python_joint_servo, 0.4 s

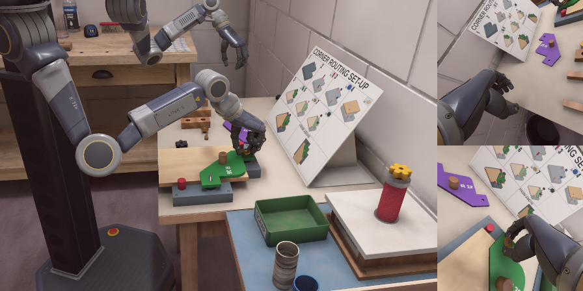R joints 12 42 -54 85 31 -72 5, 521 34 63, 0 -1 -100, 75 66 -1, 22, tips 15 27 124, 24 63 125, 7 64 125, -10 43 56, -21 41 51. L joints 100 50 -51 94 74 -96 -43, 344 505 152, 0 0 -100, -95 32 -1, 37, tips 15 -21 124, 21 -73 125, 4 -73 125, -13 -73 122, -28 -75 109. Torso joints 572. Base. Camera 707 -834 572, -26 83 -49, 95 30 2
right.servo_j([0.203, 0.725, -0.947, 1.483, 0.543, -1.257, 0.092])
right.gripper.move(0.022)
right.move_thumb(0.015, 0.027, 0.124)
right.move_index(0.024, 0.063, 0.125)
right.move_middle(0.007, 0.064, 0.125)
right.move_ring(-0.010, 0.043, 0.056)
right.move_little(-0.021, 0.041, 0.051)
left.servo_j([1.749, 0.876, -0.896, 1.639, 1.288, -1.674, -0.753])
left.gripper.move(0.037)
left.move_thumb(0.015, -0.021, 0.124)
left.move_index(0.021, -0.073, 0.125)
left.move_middle(0.004, -0.073, 0.125)
left.move_ring(-0.013, -0.073, 0.122)
left.move_little(-0.028, -0.075, 0.109)
torso.move(0.572)
base.move(0.000, 0.000, 0.000)

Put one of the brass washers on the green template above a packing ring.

right.servo_j([0.131, 0.730, -0.953, 1.566, 0.494, -1.338, 0.205])
right.gripper.move(0.037)
right.move_thumb(0.015, 0.020, 0.124)
right.move_index(0.024, 0.072, 0.125)
right.move_middle(0.007, 0.073, 0.125)
right.move_ring(-0.010, 0.041, 0.060)
right.move_little(-0.021, 0.039, 0.055)
left.servo_j([1.749, 0.876, -0.895, 1.638, 1.289, -1.674, -0.754])
